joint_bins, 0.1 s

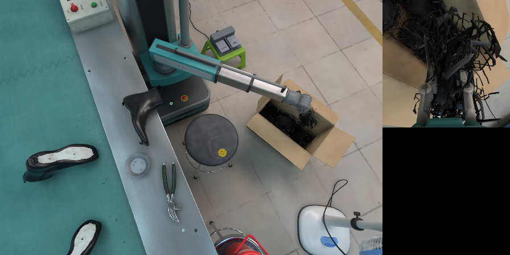R joints -44 165 165 13 -71 54, 648 638 432, 8 37 -92, 20 90 38, 19. Torso joints 112. Camera 864 -187 1745, -29 13 -95, 40 92 0

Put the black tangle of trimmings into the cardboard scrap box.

128 128 128 128 128 128 39 120
